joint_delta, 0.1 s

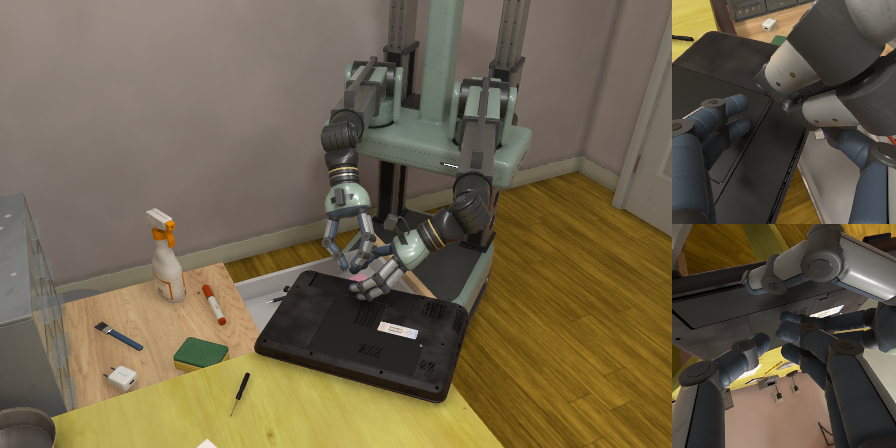R joints -18 99 271 16 -57 -84, 836 148 332, 57 43 -71, -26 90 34, 8, tips 0 -21 146, 12 4 147, -12 4 147. L joints 13 93 273 54 -74 7, 839 160 293, 47 -69 -55, -86 -50 -11, 60, tips 0 38 145, 12 -39 146, -12 -39 146. Torso joints 373. Camera 1652 529 1000, -74 -38 -55, -46 89 1

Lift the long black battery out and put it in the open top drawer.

R505499495508507500495t500506500i500500500m500500500 L513512498490495538505t500504500i500498500m500498500
